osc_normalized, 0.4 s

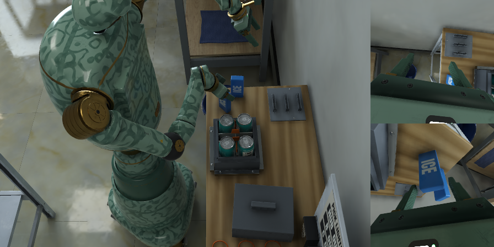R 362 194 109, 35 39 -85, -74 67 0, 74. L 466 401 223, 54 0 -84, 0 -100 -1, 84. Base. Camera 500 -828 1397, -17 55 -82, 98 16 -10

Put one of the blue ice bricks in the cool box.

[0.000, 0.005, -0.009, 0.000, 0.000, 0.000, 0.38, 0.000, 0.000, 0.000, 0.000, 0.000, 0.000, -0.53, 0.000, 0.000, 0.000]
